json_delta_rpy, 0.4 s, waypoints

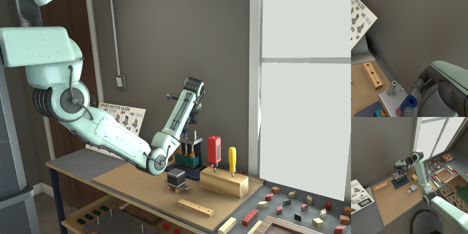R 700 160 224, -9 15 -98, 80 60 1, 9, tips 22 36 128, 24 75 130, 8 54 76, -14 52 68. Base. Camera -233 -786 641, 66 71 -26, 72 -69 -6

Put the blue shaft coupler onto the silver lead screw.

{"arm": {"position": {"x": 0.4, "y": 0.0, "z": -5.3}, "rotation": {"roll": 0.4, "pitch": -0.2, "yaw": 0.0}, "grip": 0.00, "thumb": {"thumb_x": 0.8, "thumb_y": 5.9, "thumb_z": -2.0}, "index": {"index_x": 1.0, "index_y": -6.3, "index_z": -2.5}, "middle": {"middle_x": 0.0, "middle_y": -0.4, "middle_z": 0.2}, "ring": {"ring_x": 0.0, "ring_y": 0.1, "ring_z": 0.0}}}
